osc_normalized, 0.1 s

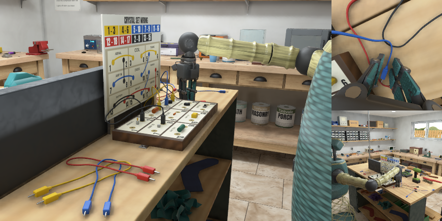R 765 -428 898, 0 0 -100, -40 -92 0, 24. Base. Camera 52 684 1219, 57 -77 -27, -80 -60 2

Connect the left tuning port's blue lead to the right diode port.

[0.000, -0.003, 0.000, -0.008, 0.009, 0.000, 0.84, 0.000, 0.000, 0.000]
